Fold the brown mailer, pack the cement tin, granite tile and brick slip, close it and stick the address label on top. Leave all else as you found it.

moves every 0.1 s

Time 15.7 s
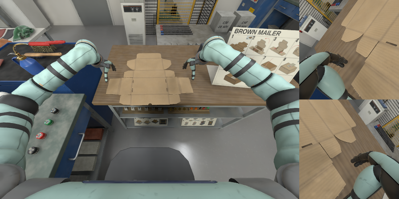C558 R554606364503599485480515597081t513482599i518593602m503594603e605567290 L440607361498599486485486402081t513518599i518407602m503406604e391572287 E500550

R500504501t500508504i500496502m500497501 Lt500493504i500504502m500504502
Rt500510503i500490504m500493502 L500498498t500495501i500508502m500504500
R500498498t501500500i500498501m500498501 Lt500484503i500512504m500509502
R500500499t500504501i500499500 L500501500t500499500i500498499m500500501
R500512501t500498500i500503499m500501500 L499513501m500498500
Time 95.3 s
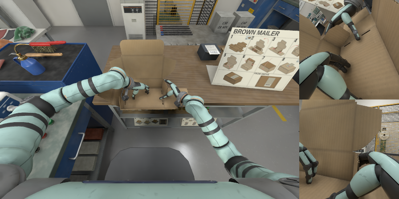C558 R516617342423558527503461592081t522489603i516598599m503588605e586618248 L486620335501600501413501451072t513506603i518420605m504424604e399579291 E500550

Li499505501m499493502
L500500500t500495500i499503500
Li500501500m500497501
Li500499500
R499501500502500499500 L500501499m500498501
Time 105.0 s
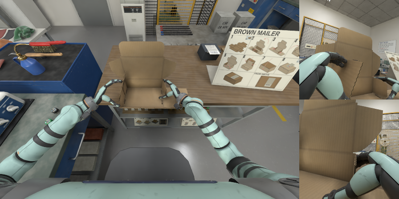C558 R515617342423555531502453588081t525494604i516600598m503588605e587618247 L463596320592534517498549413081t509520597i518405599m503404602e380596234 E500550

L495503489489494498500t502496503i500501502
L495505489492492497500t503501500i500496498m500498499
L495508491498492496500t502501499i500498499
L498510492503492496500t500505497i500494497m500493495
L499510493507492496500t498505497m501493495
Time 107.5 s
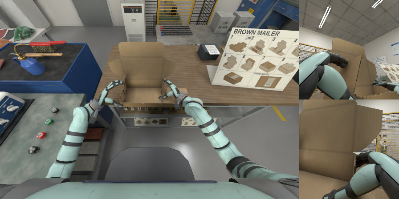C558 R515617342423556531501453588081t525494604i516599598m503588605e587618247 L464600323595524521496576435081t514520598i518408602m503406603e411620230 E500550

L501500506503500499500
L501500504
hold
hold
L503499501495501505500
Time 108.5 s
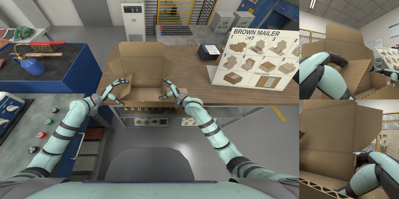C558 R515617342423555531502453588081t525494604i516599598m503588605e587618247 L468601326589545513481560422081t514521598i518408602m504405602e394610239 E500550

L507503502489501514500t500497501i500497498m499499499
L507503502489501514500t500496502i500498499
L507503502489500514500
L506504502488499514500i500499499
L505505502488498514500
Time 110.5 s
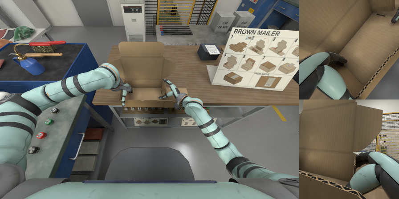C558 R515617342423555531502453588081t525494604i516599598m503588605e587618246 L469614325505595468484469406081t512517599i518404600m504402601e393573289 E500550

hold
L500500500
L499500499500500501500
L498500496502502505500t501500500m499500500e502501502
L496500493503505508500t501502499i500498498m499499499e503500502
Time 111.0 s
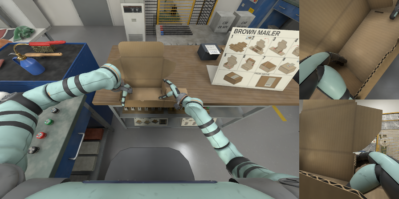C558 R515617341423555531502453588081t526495604i516599598m503588605e587618246 L468614324499595470483470406081t513517599i518404600m505401600e394572290 E500550

L493500494503511505500t500504498i500496498m498498498
L491500496502515502500
L490501498502517500500t499503499i500498499m497499499
L490501499502517499500t499500500i500503501m498504502
L491501502503517498500t499493503i500506503m499504501
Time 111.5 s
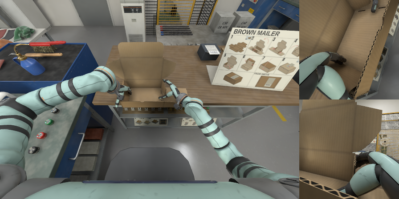C558 R515617342423556531501453588081t526494604i516599598m503588605e587618247 L463614323488597477456474414081t512521598i518402599m505398599e390574286 E500550

L493500505503517497500t500493503m499504501
L495499506503517497500t500494503i500504502
L495499506504517498500t500495502i500503501m499502501
L495500506504517497500t500495502i500503501m499502501
L496500505503516497500t500498500i500501500
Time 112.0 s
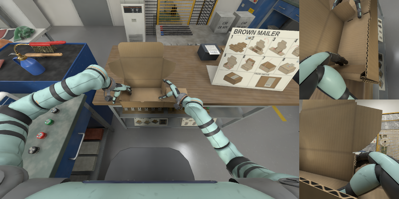C558 R515617342423556531501453588081t526494604i516599598m503588605e587618247 L460615327487598487429482432081t512512602i518408602m505402600e386576281 E500550

L497501505502515497500m499502501
L498501506502515496500i500500501
L499501506502515496500m499502501
L499501505502515497500t500499501i500502501
L499501505502516497500m499503502
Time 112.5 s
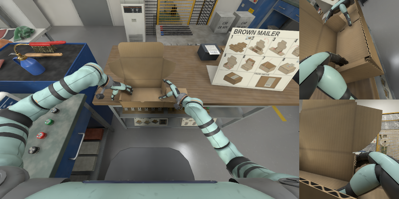C558 R515617342423556530501453588081t526494604i516599598m503588605e587618247 L460616330491599495411490455081t512512601i518409603m504403600e386578279 E500550

L500501505502516496500t501498501i500502501
L501501505502515496500e506508502
L501501504501515497500t500498501i500502501m500502501e507507504
L502501504500515498500t500498501i500503501m500502501
L502500504501515498500m500502501
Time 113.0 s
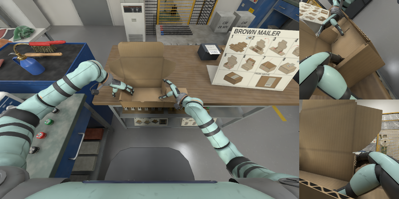C558 R515617341423556530501453588081t526494604i516599598m503588605e587618246 L460617333496600499401496484081t513509603i518410603m503407603e389581280 E500550

L502500504501515497500t500498501i500503501m500502501
L502500503500514497500
L503500502500509499500
L504500501t500499500i500502501
L503499501t500494502i500507502m500506502
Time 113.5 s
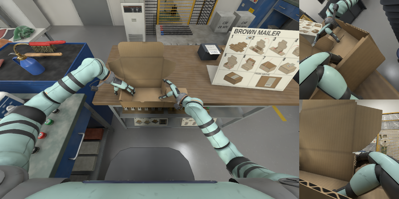C558 R515617341423556530501453588081t526494604i516599598m503588605e587618246 L462617335499600499400499501081t513507604i517412604m503409603e392581283 E500550

L503499501
Lt500492502i500508502m500507502
L499500500t500493501i500507501m500505500
L497500500t500494501i500507501m500504500
L496500500t500495500m500503500
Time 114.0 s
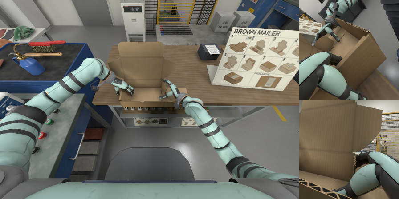C558 R515617341423556530501453588081t526494604i516599598m503588605e587618246 L462617335499600500400499500065t513497606i518420606m503418605e392581283 E500550

Lt500499499i500503500
Lt500501499i500503500
Lt500501500i500504500m500501500
Lt500499500i500505500m500502500
Lt500498500m500502500
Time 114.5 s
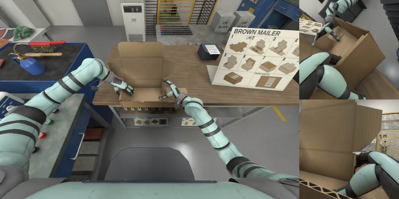C558 R515617341423556530501453588081t526494604i516599598m503588605e587618246 L462618335499600500400499500062t513496606i518423606m504420605e392581283 E500550

Lm500502500
Lt500498500i500504500m500502500
Lm500502500
Lt500498500i500504500m500502500
Li500504500
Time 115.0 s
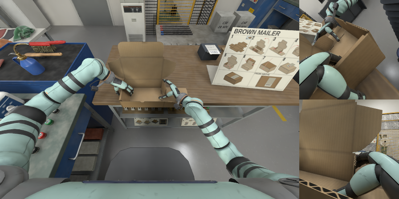C558 R515617341423556530501453588081t526494604i516599598m503588605e587618246 L462618335499600500400499500057t513493606i518425605m504423605e392581283 E500550

Lt500498499i500504500m500502500
Li500504500
Lt500498499i500505500m500502500
Lt500496500i500507500m500504500
Lt500496500i500508500m500504500
Lt500496500i500507500m500504500
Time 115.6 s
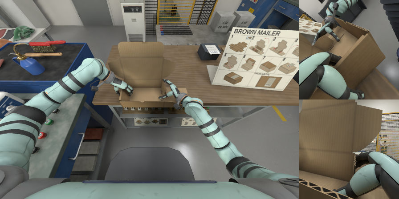C558 R515617341423556530501453588081t526494604i516599598m503588605e587618246 L462618335499600500400499500048t513489605i518429605m504427605e392581283 E500550

Lt500496500i500507500m500504500
Lt500495499i500507499m500504499
Lt500494499i499508499m500505499
Lt500493499i499509499m500505500
Lt500493499i500509499m500505500
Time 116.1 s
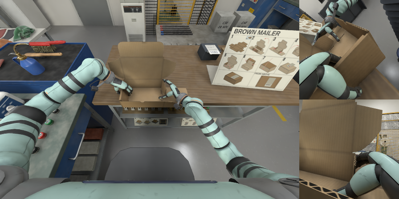C558 R515617341423556530501453588081t526494604i516599598m503588605e587618246 L462618335499600500400499500034t513481604i517435605m504434605e392581283 E500550

Lt500492499i500510499m500505500
Lt500492498i500511498m500505499
Lt501493498i500512498m500506499
Lt501493498i500513498m500506499
Lt501494499i499513498m500506499
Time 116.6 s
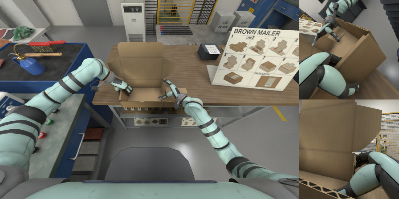C558 R515617341423556531501453588081t526495604i517599598m503588605e587618246 L462618335499600500400499500022t513473602i518439605m504438605e392581283 E500550

Lt500492498i499514497m500506499
Lt501490498i499515497m500507499
Lt501488496i499515496m500507498
Lt501487496i499515496m500507498
Lt501486495i500516496m500507498
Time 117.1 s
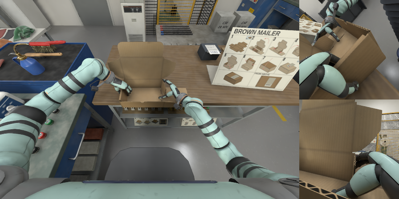C558 R515617341423556531501453588081t526495604i517599598m503588605e587618246 L462618335499600499400499500016t513471602i517443605m504442604e392581283 E500550

Lt501485495
Lt502484494i500515496m500506499
Lt502483493i499515495m500506499
Lt502482492i499516495m500506499
L501498499t502481491i499515494m500505498
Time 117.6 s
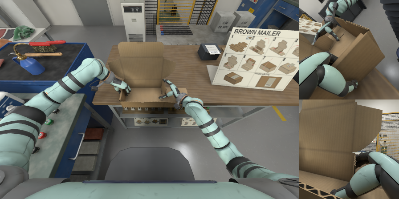C558 R515617341423556530501453588081t526494604i516599598m503588605e588618246 L461618335499600500400499500005t513467602i518450604m504449604e392581283 E500550

Lt502480491m500506498
Lt502479490i498514494
Lt503478489i498515494m500506498
Lt503476488i498516494m500506498
Lt503475487i499517493m500507497
Lt504474486i499518492m501508497
hold
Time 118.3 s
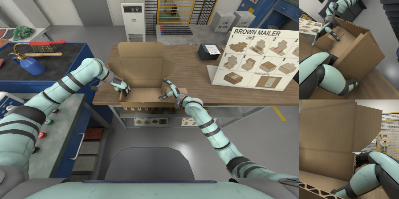C558 R515617341423556530501453588081t526494604i516599598m503588605e587618246 L461618335499600500400499500004t514467602i520451605m503451604e392581283 E500550

Li496519491
Lt502475487i496517492m500507497
L501498498t501483492i498512495m500504498
L501498498500499500500t501493498i500504499m500502500
Lt501500500i501500500m500499500
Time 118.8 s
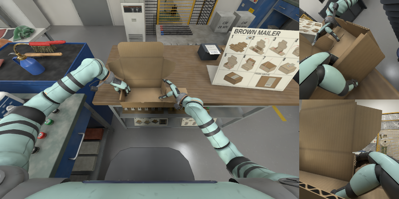C558 R515617341423556530501453588081t526494604i517599598m503588605e587618246 L461617335499600500400499499005t514468603i520451605m504451604e392581283 E500550

L501498498500499500500t500501500i501499500m500499500
L501497498t500501500i501498500m500498500
Lt500501500i500498500m500498500
Lt500505500i500495500m500495500
Lt500508500i499494500m500495500
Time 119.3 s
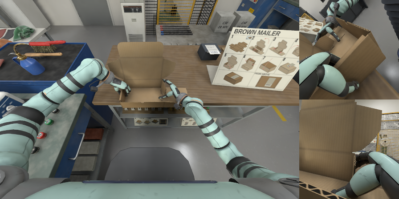C558 R515617341423556530501453588081t526494604i517599598m503588605e587618246 L461617334499600500400499498012t514472603i520447605m504447604e392581282 E500550

Lt499507501i498495500
hold
L500497499500499500500t499505501i498496500m499495501
L500496498t500502500i499498500m499497501
L500495498t500507500i500494500m500493500
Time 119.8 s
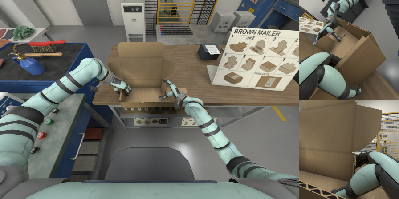C558 R515617341423556530501453588081t526494604i517599598m503588605e587618246 L461616334499600500400499498027t513480604i518441605m503441605e391581282 E500550

L500494498500499500500i500495500m500495500
hold
L501498499
hold
hold
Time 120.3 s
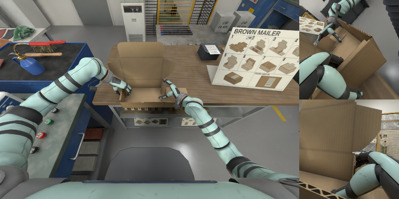C558 R515617341423556530501453588081t526494604i517599598m503588605e587618247 L461615334500600500400500497038t513486604i518436605m503436605e391580282 E500550

L500479497t500497500i500502500m500502500
L499461495t500494500i500503500
L498461493500497500500t501481496i499512498m500506499
L497470492500494500500t500498500i500503500m500503500
L493482491500490500500t501488497i500508498m500505499
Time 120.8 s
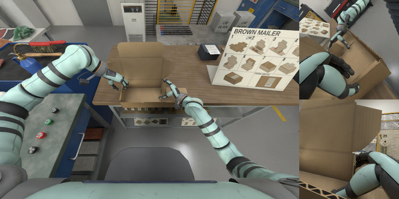C558 R515617341423556530501453588081t526494604i517599598m503588605e587618246 L460599330499600500401499490021t513476603i517443605m503441605e386571283 E500550

L491493490499487500500t499507502i500497501m500500501
L494503494499491500500i500497501
L498510498500497500500
L501511500t500503500m500499500
L501509500e503510498
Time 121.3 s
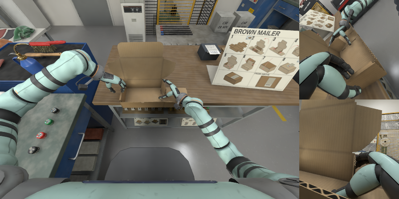C558 R515617341423556530501453588081t526495604i517599598m503588605e587618247 L458602329500600500402500479026t512481605i518441605m504443604e382571278 E500550

L500512499
L499514499
Lm500495504
Lm500495505
L497511499
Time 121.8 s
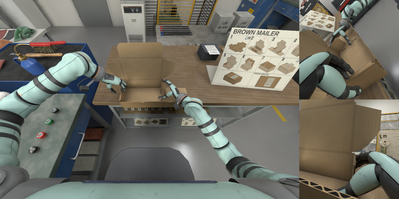C558 R515617342423555531501453588081t526495604i517599598m503588605e587618247 L458603329501600501402501479026t512481604i518441605m503444600e383574278 E500550

Lm500494506
R500500501501500499500t490497500 Lm500493507
R501494502498500499500t490496499i501497502m500501500 Lm500493508
R506487504495499499500t492493498i501495503m500503499 Lm500492508
R523484505496499499500t491493497i501494503m500504498 Lm500490509
